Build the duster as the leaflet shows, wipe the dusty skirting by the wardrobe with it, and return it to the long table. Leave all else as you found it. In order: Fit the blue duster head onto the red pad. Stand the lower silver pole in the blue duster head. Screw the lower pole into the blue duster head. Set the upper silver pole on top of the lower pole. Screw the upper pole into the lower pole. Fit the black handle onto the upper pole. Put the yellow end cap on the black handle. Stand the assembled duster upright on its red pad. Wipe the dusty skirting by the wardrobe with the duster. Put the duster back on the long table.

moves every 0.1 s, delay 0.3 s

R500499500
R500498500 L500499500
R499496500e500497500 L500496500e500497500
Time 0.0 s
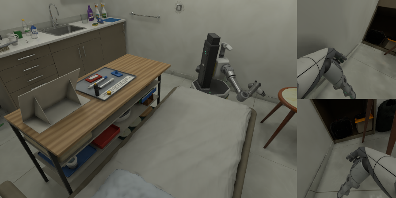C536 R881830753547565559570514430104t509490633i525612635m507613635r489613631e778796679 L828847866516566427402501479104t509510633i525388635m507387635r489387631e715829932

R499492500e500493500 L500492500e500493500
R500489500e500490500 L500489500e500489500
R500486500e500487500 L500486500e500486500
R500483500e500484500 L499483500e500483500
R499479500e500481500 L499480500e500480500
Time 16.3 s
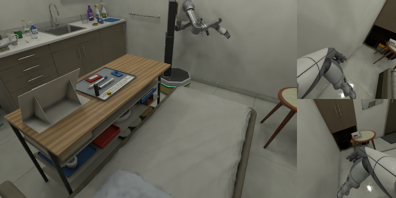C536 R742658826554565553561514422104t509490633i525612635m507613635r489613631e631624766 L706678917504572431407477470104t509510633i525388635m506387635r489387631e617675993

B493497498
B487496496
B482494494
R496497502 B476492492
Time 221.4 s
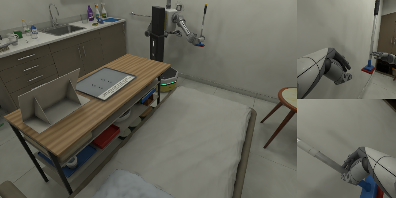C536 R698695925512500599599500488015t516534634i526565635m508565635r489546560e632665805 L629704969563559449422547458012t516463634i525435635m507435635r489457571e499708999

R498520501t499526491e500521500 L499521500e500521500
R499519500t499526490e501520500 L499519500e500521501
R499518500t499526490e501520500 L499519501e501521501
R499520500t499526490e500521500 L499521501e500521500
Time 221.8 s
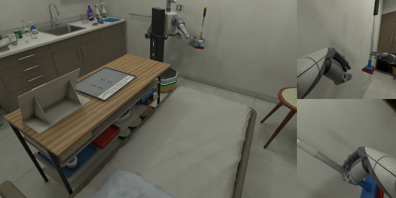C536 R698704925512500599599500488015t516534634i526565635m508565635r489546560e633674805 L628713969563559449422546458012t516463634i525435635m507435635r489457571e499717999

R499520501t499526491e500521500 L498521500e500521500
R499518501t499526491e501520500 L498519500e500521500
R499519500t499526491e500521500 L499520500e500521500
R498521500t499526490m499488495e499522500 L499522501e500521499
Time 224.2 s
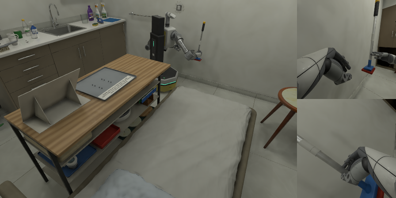C536 R698750924512500599599500488015t516534634i525565635m506565635r489546560e634719805 L628759969563559449422547458012t516463634i525435635m507435635r489457571e500764999

Rt500528489
R499499501t500527490 L499501500
R499502501t500528490e500504500 L499504500e499503499
R499507500t500528490i498488496e500509500 L499508501e500508500
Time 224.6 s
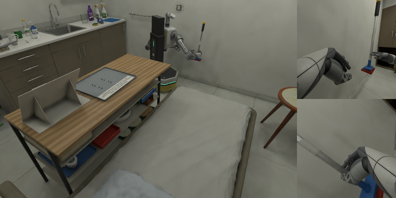C536 R698750924512500599599500488015t516534634i526565635m506565635r489546560e634719805 L628760969563559449422547458012t516463634i525435635m507435635r489457571e500764999

R499513500t500527490e500514500 L499514501e500515501
R499518500t499527490e500520500 L499519500e500520500
R499523500t499526490e499524501 L499524500e499522498
R499527500t499526490e497528502 L499527500e497522496
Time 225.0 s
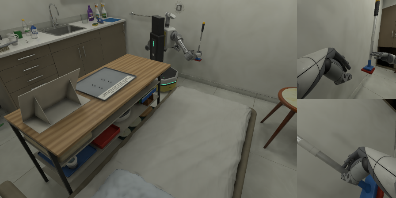C536 R698753924512500599599500488015t516534634i525565635m506565635r489546560e633723805 L628762969563559449422546458012t516463634i525435635m507435635r489457571e500767999

R499524501t499525490i498488496e498526501 L499525500e498521497
R499521501t499525490m500488494e500522500 L500522500e500521499
R499519500t499525490e500520500 L500520501e500520500
R499518500t499525490e500519500 L499519501e500520500
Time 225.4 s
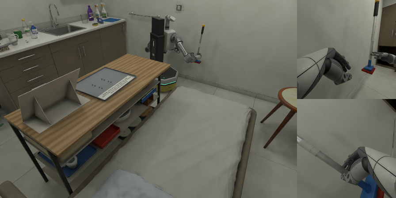C536 R698764924512500599599500488015t516534634i525565635m506565635r489546560e632734805 L628773969563559449422546458012t516463634i525435635m507435635r489457571e499776999

R499518500t499526490e500520500 L499520500e500520500
R499518500t499527490m499487494e501520500 L499520500e500521500
R500520500t499528489i498488495e501521500 L499521500e500522500
R500520500t499528489e501522500 L499521501e500522501
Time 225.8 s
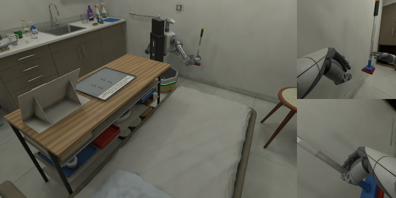C536 R698772924512500599599500488015t516534634i525565635m508565635r489546560e632742805 L628782969563559449422547458012t516463634i525435635m507435635r489457571e499785999

R499520501t499528489m498487494e500522500 L499521501e500522501
R499520501t499528489e500522500 L500521500e501522500
R499520500t499530488i498487495m498486493e500521500 L500520500e501521500
R499519500t500531488i498486495m499485493e501519500 L499519500e500521500
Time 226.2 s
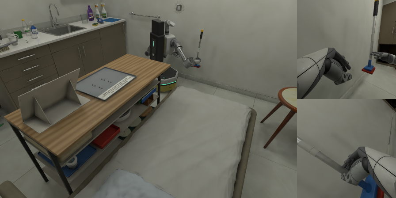C536 R698781924512500599599500488015t516534634i525565635m508565635r489546560e633752805 L628791969563559449422547458012t516463634i525435635m507435635r489457571e499794999

R499519500t500531487e501520500 L499520500e500521501
R499519500t500532487i498485495e500521500 L499521500e500521500
R500519500t499531487e500520500 L500520500e500521500
R500518500t499531488e501520500 L499519500e500521500
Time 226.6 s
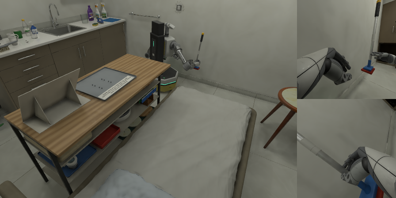C536 R698790924512500599599500488015t516534634i525565635m506565635r489546560e633760805 L628799969563559449422547458012t516463634i525435635m507435635r489457571e499803999

R499516501t499529488i499486494m499486493e502517499 L499517500e502521503
R499511501t498528489i499487495e504513498 L499512501e503520505
R499505500t498527490m500487494e502507499 L500506501e503512503
Rt498528489i498488496 Le501503501
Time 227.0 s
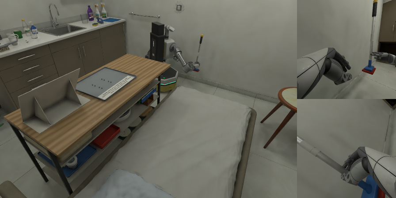C536 R698799924512500599599500488015t516534634i525565635m506565635r489546560e633769805 L628808969563559449422547458012t516463634i525435635m507435635r489457571e499812999

Rt498528489
Rt498527489
Rt498527490m499487494
Rt498526490i498489496
